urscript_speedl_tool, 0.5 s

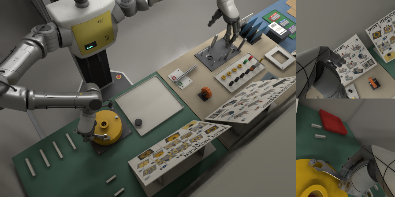R -235 938 290, -8 100 -4, -23 -6 -97, 9, tips 16 37 134, 26 62 135, 7 63 135, -11 46 60. L 334 620 655, 0 100 0, -60 0 80, 104, tips 9 10 133, 25 -112 135, 7 -113 135, -11 -113 131. Base. Camera 1025, 4 88 46, 100 -4 0

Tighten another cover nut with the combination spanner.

speedl(in_tool([0.004, 0.060, 0.001, -0.03, 0.01, -0.63]), a=5) # right
rq_move(255) # right
set_thumb([0.000, 0.000, 0.000]) # right
set_index([0.000, 0.000, 0.000]) # right
set_middle([0.000, 0.000, 0.000]) # right
set_ring([0.000, 0.000, 0.000]) # right
speedl(in_tool([0.000, 0.000, 0.000, 0.00, 0.00, 0.00]), a=5) # left
rq_move(0) # left
set_thumb([0.000, 0.000, 0.000]) # left
set_index([0.000, 0.000, 0.000]) # left
set_middle([0.000, 0.000, 0.000]) # left
set_ring([0.000, 0.000, 0.000]) # left
set_base([0.000, 0.000, 0.000])
